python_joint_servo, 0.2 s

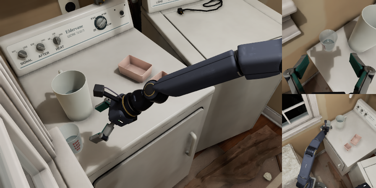R joints 15 42 10 84 -126 -8 -70, 775 -52 1057, 77 9 -63, 13 -99 2, 96. Camera 568 303 1618, 12 -65 -75, -99 -15 -3
arm.servo_j([0.259, 0.740, 0.172, 1.462, -2.191, -0.142, -1.219])
arm.gripper.move(0.096)

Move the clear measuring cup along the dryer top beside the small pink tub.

arm.servo_j([0.265, 0.880, 0.163, 1.256, -2.227, -0.265, -1.242])
